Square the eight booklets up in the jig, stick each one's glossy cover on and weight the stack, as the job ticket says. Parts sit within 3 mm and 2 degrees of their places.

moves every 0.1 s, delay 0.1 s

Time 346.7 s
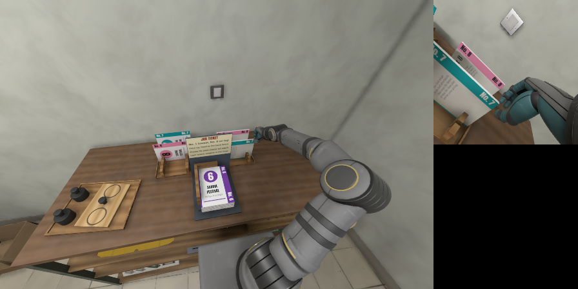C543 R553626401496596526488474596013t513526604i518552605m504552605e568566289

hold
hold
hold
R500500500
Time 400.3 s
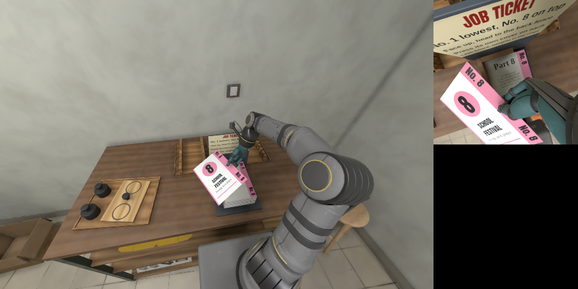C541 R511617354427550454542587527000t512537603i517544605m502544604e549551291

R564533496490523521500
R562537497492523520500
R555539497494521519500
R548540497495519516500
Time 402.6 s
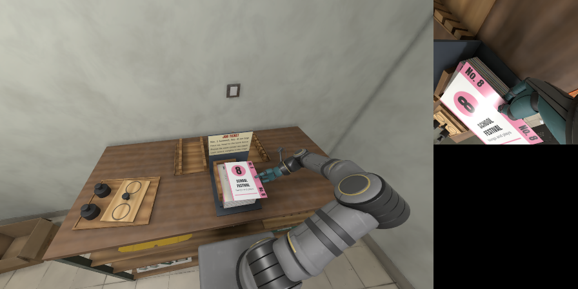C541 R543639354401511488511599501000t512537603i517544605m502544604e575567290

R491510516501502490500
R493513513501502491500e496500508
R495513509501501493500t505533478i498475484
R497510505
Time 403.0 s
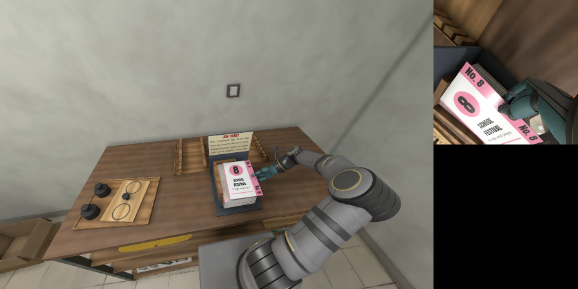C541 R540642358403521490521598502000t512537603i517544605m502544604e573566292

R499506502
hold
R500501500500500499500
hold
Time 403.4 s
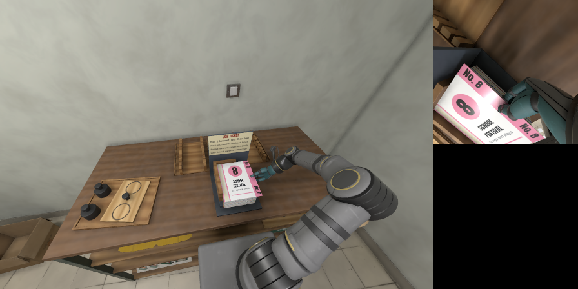C541 R540644359403524490523597503000t512537603i518543605m502544604e573567293

hold
Rt503526485i498481489m502490494
Rt501509496i499493497m501496498
Rt500499500i500501500m499500500
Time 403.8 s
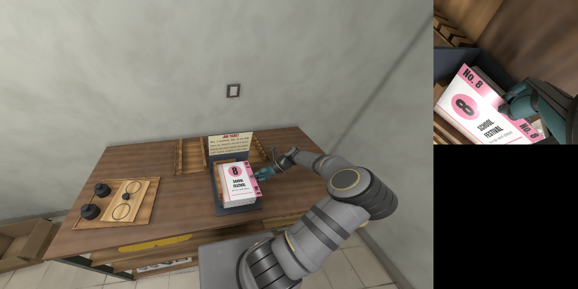C541 R540645359403524490524597503000t512537603i518544605m505544605e573566293

Rt500499500i500501500m498501500
Rt500499500i500502500m499502500
Rt500499500i500502500m499502500
Rt500495500i500505500m499506500
Rt500493500i500505500m500505500
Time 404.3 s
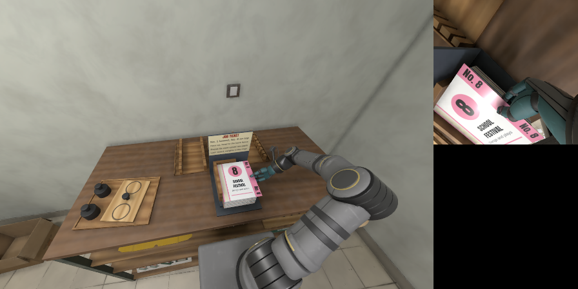C541 R540645359404524490524597503000t512534604i518547605m502547605e573566293

Rm501504500
Rt500497501
R501500501
R506501502
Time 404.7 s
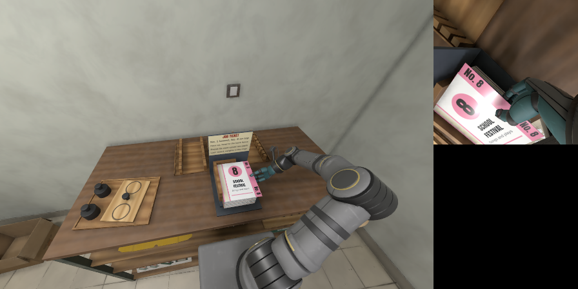C541 R540645359404524490524597503011t512527604i518551605m503552605e573566293

R513502503t501500500
R519502503
R521500502500499499500
R517497497500497497500
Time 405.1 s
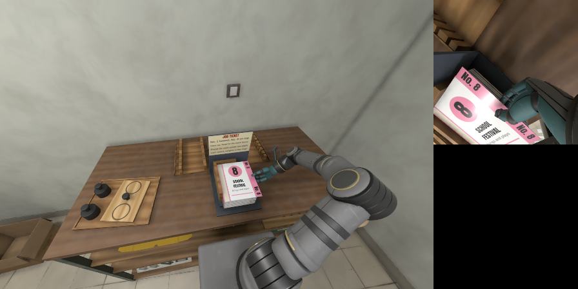C541 R543645359403524490524597503012t513527604i518551605m503552605e574568294

R510494493500495495500
R503492491501494495500
R497493491501495495500
R490495493
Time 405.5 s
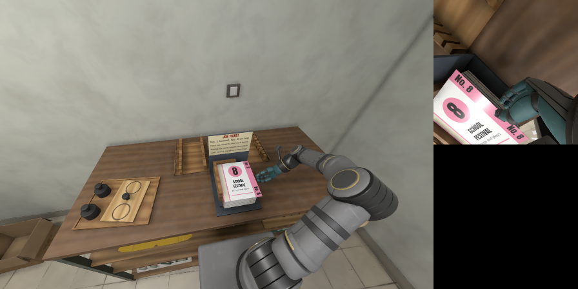C541 R547644358405528486528596504012t513527604i518551605m503552605e573567293

R485497496500498498500
R481499497
R480500499
R482500501
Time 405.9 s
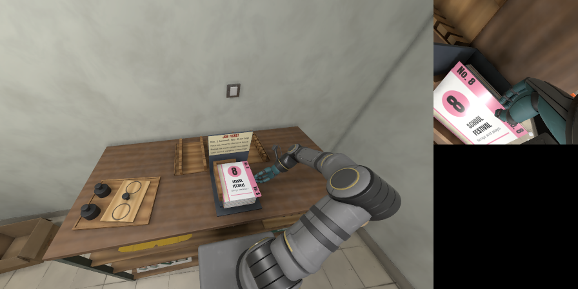C541 R544643356406531484530595505012t513527604i518552605m503552605e571564292

R486500504
R491500504
hold
hold
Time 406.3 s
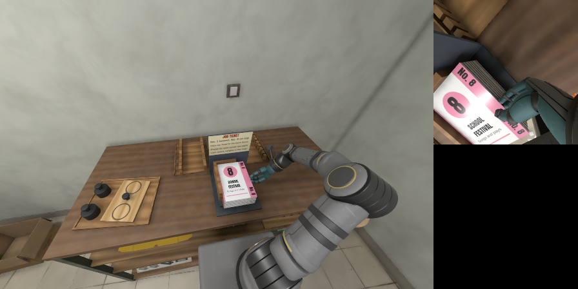C541 R539643356406531483531595505012t513527604i518552605m503552605e569563293

R498499501
Rm501500501
hold
R499499501
R503499501
R508496502500500499500e503502498
R508488502501500496500
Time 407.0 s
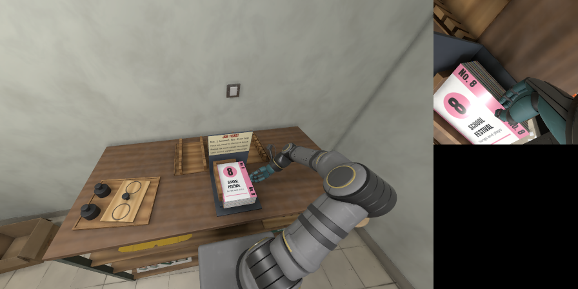C541 R539643357406531483531595505012t513527604i518552605m504552606e569563293

R505480501501500492500
R498476500502500489500
R489478499502500487500
R478485498503500485500
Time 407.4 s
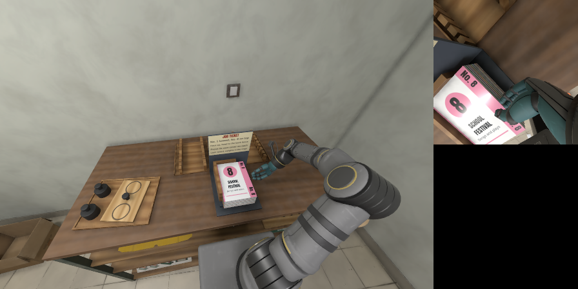C541 R541638357409537484537593506012t513527604i518552605m504552606e566560291

R468492498503500482500
R458497497503500479500
R452500496504500477500
R448501495504500475500
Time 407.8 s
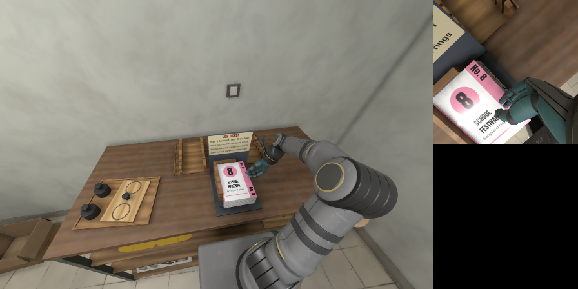C541 R532635356417554485553584509012t513527604i518552605m504552606e554552288

R448501495504500475500
R454501496504500478500
R463502497504500483500
R475508498503500488500
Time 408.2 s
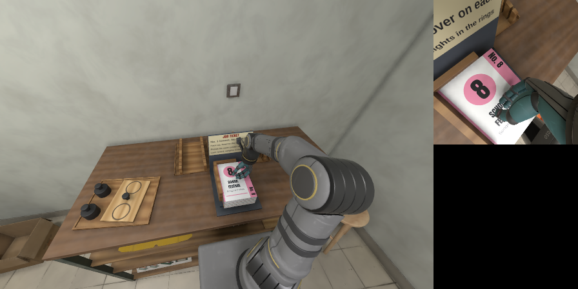C541 R517636355435575488574566513012t513527604i518552605m504552606e541547286

R484514499501500493500
R492519500500500496500
R497519500e509505513
R499514500
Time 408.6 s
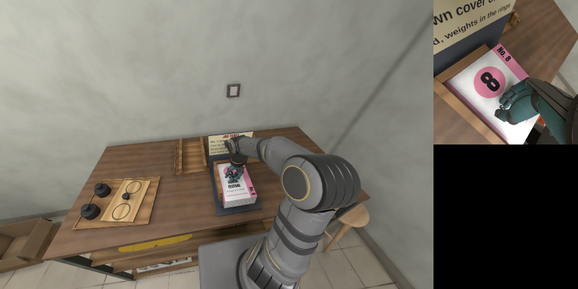C541 R510639354443582490580558514012t513527604i518552605m504552606e538547288

hold
Ri500502501m499505501
Ri500503501
Ri500504502m499508503
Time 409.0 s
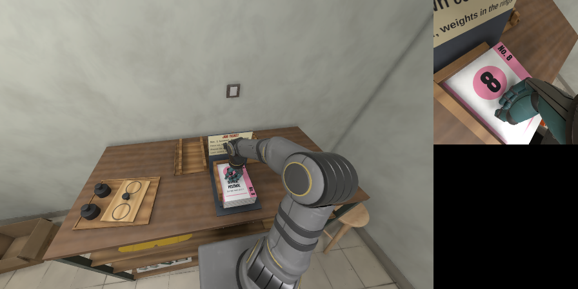C541 R510642355444583490581556514008t513527604i518549604m504546603e539548290

Ri501505502m499509504
R498504499t500497500i501509502m499513504
R498496499t500491500i501517501m499521503
R498486499t500486500i500525500m499529502
R498474500t500485500i500529499m499530501
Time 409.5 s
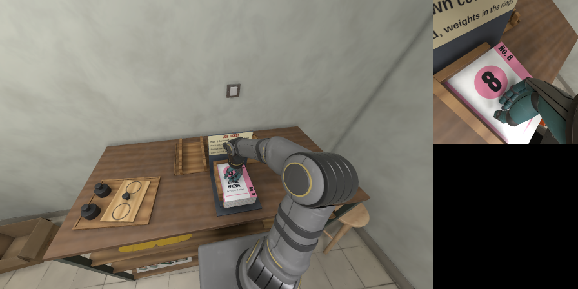C541 R510641354444583490581556515018t513522604i518554605m503553604e540548290

R498465502500500500500t500490500i500524498m500527499
R491465503500499499500i500510499m500511499
R484472504501498496500i500494501m501494500
R471485506501497493500i500490502m501488501
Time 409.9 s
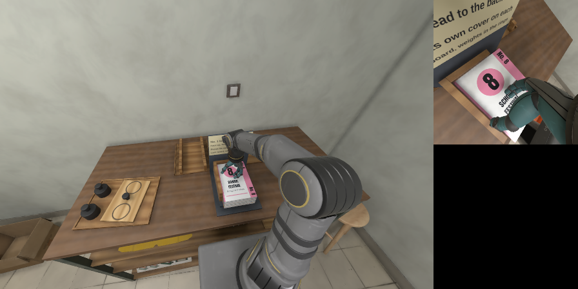C541 R508631354445583490582556515057t513511604i518580604m503581604e536546285

R458495509502495490500i500491501m500489501
R442506509503493486500
R429514509504492482500
R421521508506491480500i500499500m500499500e468533562
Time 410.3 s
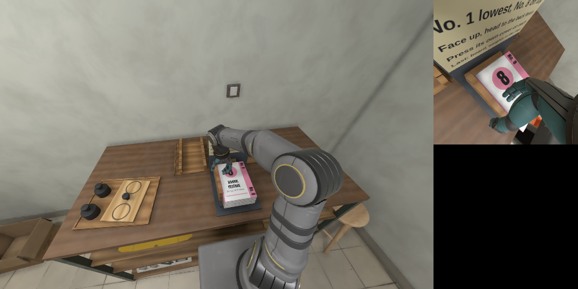C541 R495630357456589489587546521047t513510604i518569605m503569605e535548291

R417526507507491479500e451542560
R416529506508490479500e436549551
R417530504508490480500e424554538
R422529503508491481500e421557523
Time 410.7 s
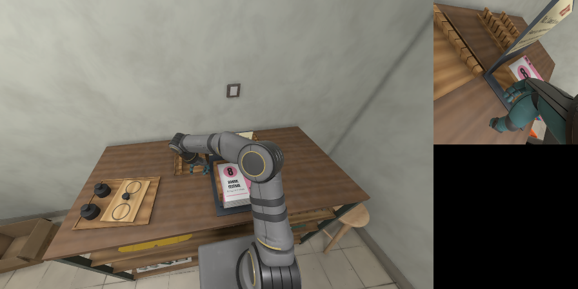C541 R470638359478597491592523532046t513510604i518569605m503569605e523560310

R430526502508492483500
R445521500507494487500
R460515500505495491500
R477508500503497495500
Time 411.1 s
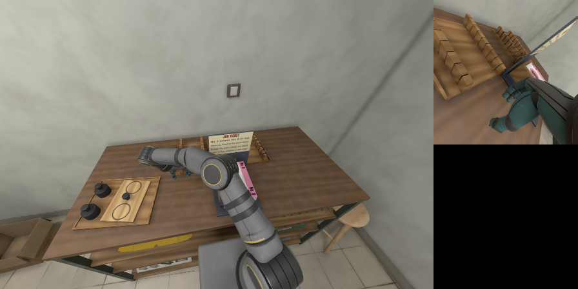C541 R449646360497600498591504540046t513510604i518569605m503569605e499577315

hold
R497501500501499499500
hold
hold
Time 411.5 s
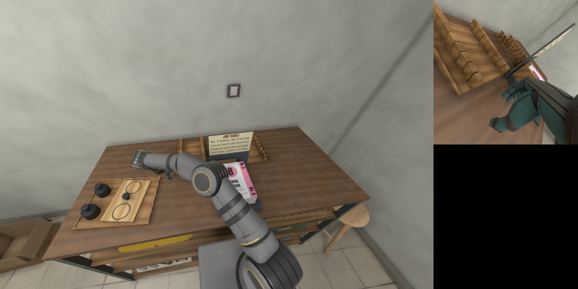C541 R445647360500600500591500542046t513510604i518569605m503569605e492583314

hold
hold
hold
R502499500
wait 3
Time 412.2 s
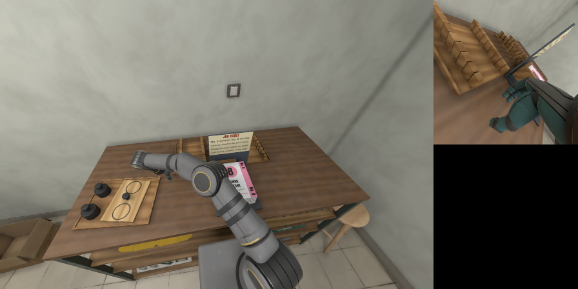C541 R445647360500600500590500543046t513510604i518569605m503569605e492583314

hold
B499507500
B497518500
B495531500
B493543500
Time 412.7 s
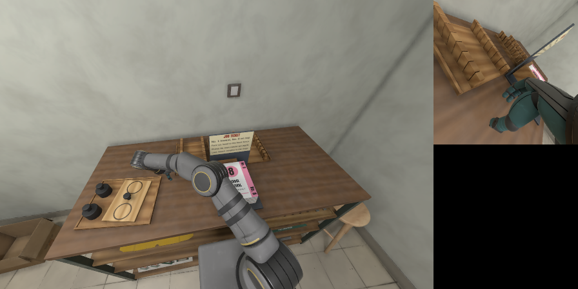C541 R443647359500600500590500543046t513510604i518569605m503569605e490583313

B492552500
B491558500
B490562500
B489563500
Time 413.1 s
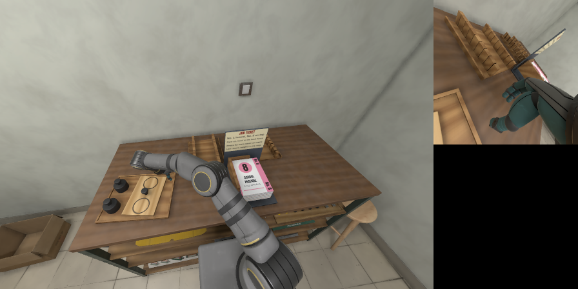C542 R447653358500600500591500542046t513510604i518569605m503569605e493589311

B490560500
B491555500
B493547500
B494536500
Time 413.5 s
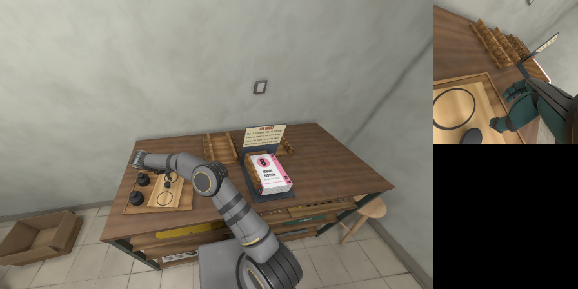C542 R450648361500600500591500542046t513510604i518569605m503569605e496584314

B496524500
B498511500
hold
hold
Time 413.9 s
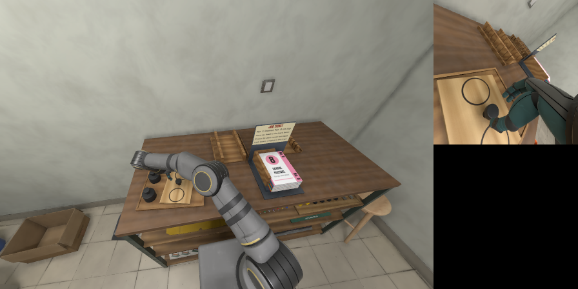C542 R449652358500600500591500542046t513510604i518569605m503569605e496588312

hold
hold
hold
hold
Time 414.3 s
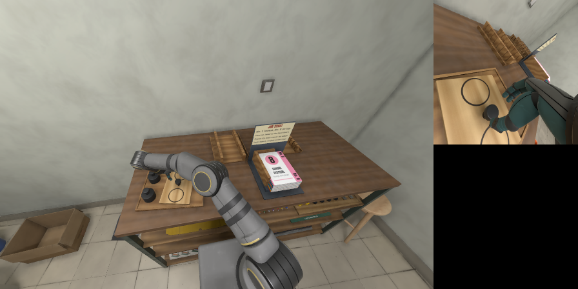C541 R452650360500600500591500541046t513510604i518569605m503569605e498586313

R502509500
R503518501
R503525501
R502526501
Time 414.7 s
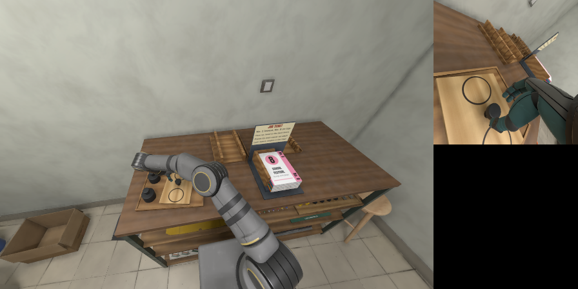C541 R452653360500600500591500541046t513510604i518569605m503569605e498587313

R502519500
hold
hold
hold
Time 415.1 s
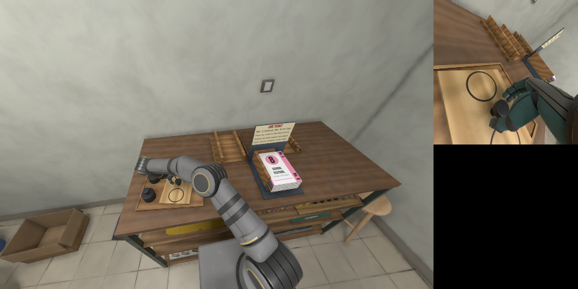C541 R453659360500600500591500541046t513510604i518569605m503569605e497589314

hold
Rt500503500i500497500m500497500
Rt500505500i500495500m500495500
Ri500495500m500495500
Rt500504500i500495500m500495500
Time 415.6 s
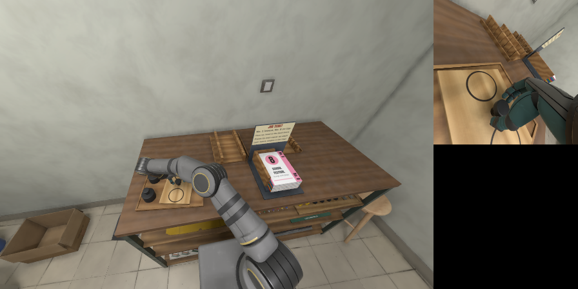C541 R453659360500600500591500541040t513513604i518565605m503565605e497589314

Rt500504500i500495500m500495500
Rt500504500i500495500m500495500
Rt500499500i500495500m500495500
Ri500495500m500495500
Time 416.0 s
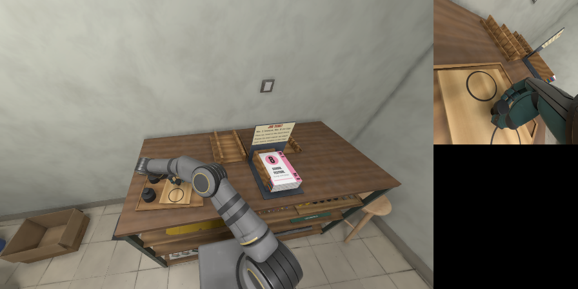C541 R453659360500600500591500541031t513516605i518559605m503559605e497589314

Ri500495500m500495500
Ri500495500m500494500
Ri500500499m500497500
Rt500507499i500498499m500499499
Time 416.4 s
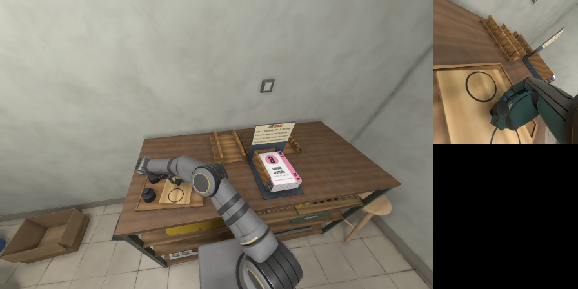C541 R453659360500600500591500541028t513514605i518555606m503554606e497589314

Rt501513498i500495498m500499498
Rt501516497i500492498m500497498
R501498501m500496498
R501490501i499491498m501494499
R501480501
R503468500
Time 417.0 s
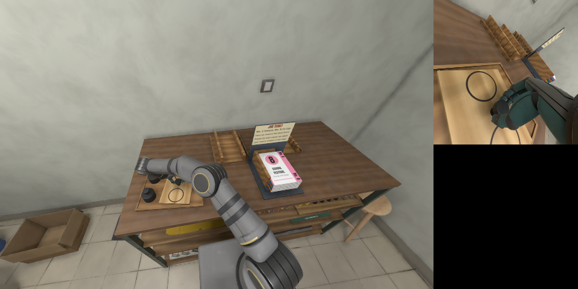C541 R453659360500600500591500541025t513517604i518555605m503555605e497589314

R506461500m500495498
R515460501
R526463503500499500500e525471500
R543468505
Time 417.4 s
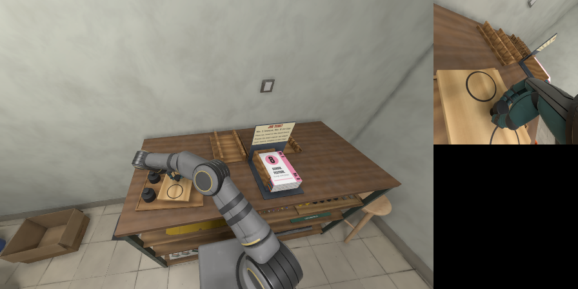C542 R450653358500600500591500542025t513517604i518554605m503554606e496588311

R558472507500498500500
R570476508500497500500
R576479508
R579483508499497500500e551461478
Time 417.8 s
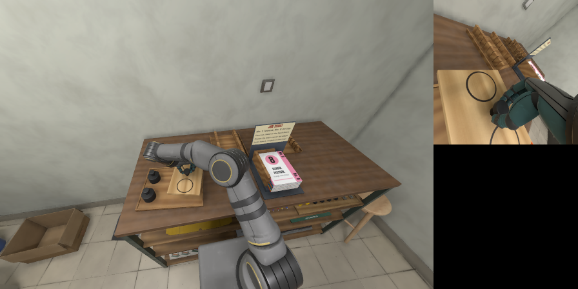C541 R466640360500600501590500545025t513517604i518554605m503554606e511571310

R580485508
R581487508499497499500
R581488508500497499500
R581489508500497499500
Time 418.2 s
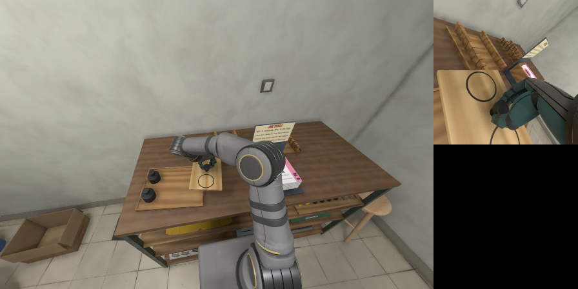C541 R491635363499600500588501547025t513517604i518554605m503554606e526559302

R581490508500497500500
R580491508
R580491507500497500500
R580491507500497500500
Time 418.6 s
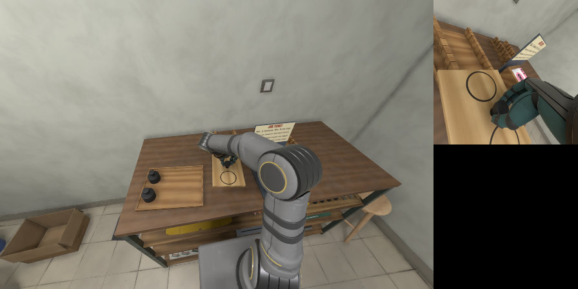C542 R518636365500600500587500549025t513517604i518554605m503554606e535555290

R581492507500497500500
R581493507500497500500
R581494507500496500500
R581495507500496499500
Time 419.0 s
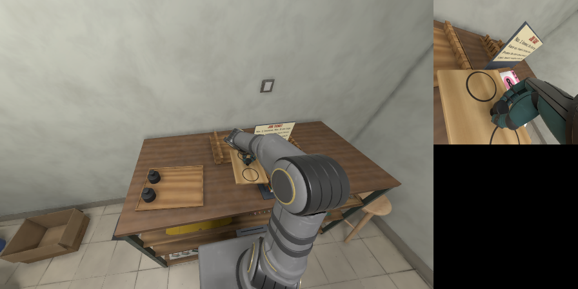C542 R542632367499600500585501553025t513517604i518554605m503554606e536552282

R580497507501496499500
R577500506501496499500e521503505
R571503505501496500500
R558503504500497500500
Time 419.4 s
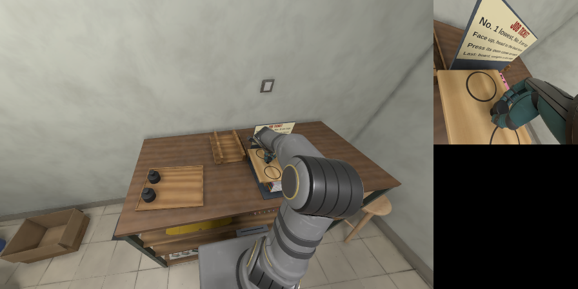C542 R567632370500600500582500557025t513517604i518554605m503554606e541552282

R543504503500498500500
R526503502
R513501501
hold
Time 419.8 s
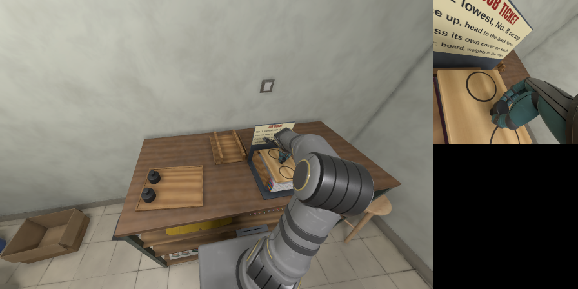C542 R583633371500600500581501559025t513517604i518554605m503554606e547554284

hold
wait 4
R499500501
hold
hold
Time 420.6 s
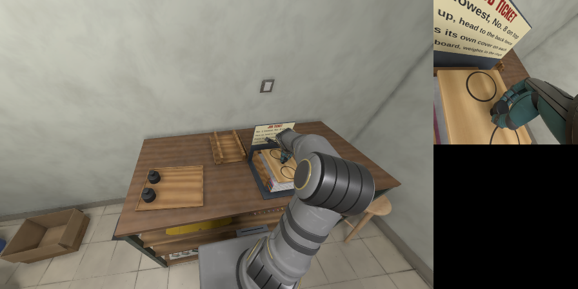C542 R584633371500600500581500559025t513517604i518554605m503554606e547554284

R499499500
Rt500513497i500491497
hold
hold
R499506502500499499500
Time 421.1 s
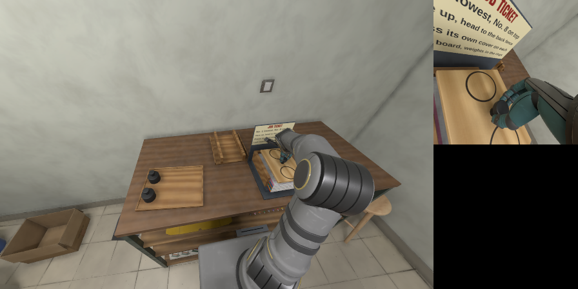C542 R584634371500600500581500559025t513516604i518554605m503554606e547554284

R498513503501498498500
R495517505501498498500
R492516506501498498500
R492513506
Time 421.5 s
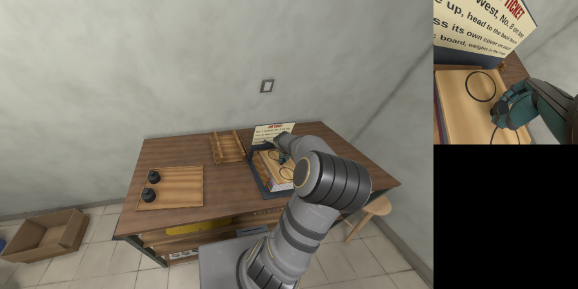C542 R583637372502600501580498560025t513516604i518554605m503554606e547554285

R494510505
R497507503
hold
hold
